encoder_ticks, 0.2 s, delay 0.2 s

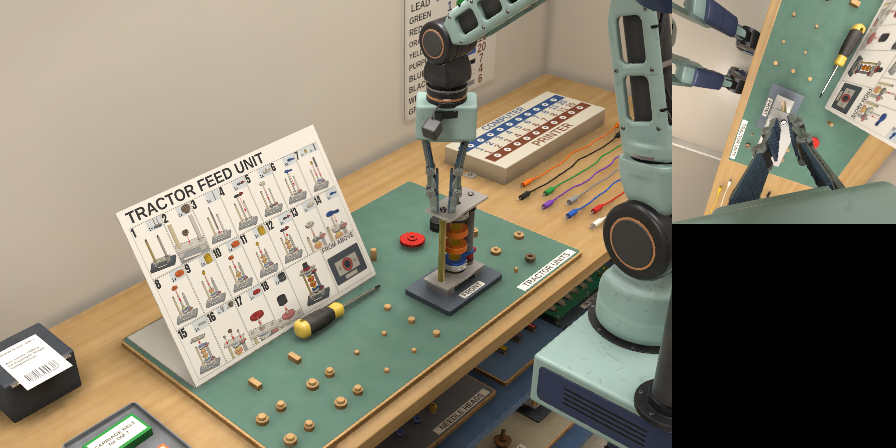R joints 12 9 6 118 -1 52 -133, 420 -43 1012, 0 0 -100, 78 62 0, 16. Torso joints 353. Base. Camera -379 981 1748, 62 -60 -52, -71 -70 -4
2179,2155,2115,3391,2031,2644,532,16,353,0,0,2048

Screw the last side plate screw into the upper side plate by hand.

2178,2155,2114,3391,2031,2644,537,0,353,0,0,2048
